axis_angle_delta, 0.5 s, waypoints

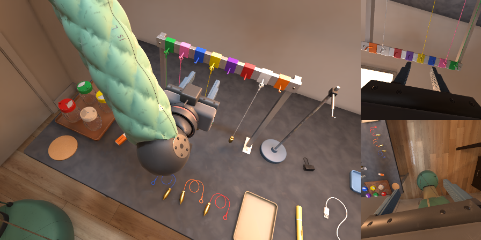R 543 41 568, 0 0 -100, 0 -100 0, 110. L 774 562 363, 13 98 -16, -99 13 0, 50. Camera 801 220 714, -11 53 -84, 96 29 5

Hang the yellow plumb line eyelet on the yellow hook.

right position: -0.1 0.1 0.0
left position: -0.6 -4.0 3.6; rotation: -0.99 0.15 0.00 8.6
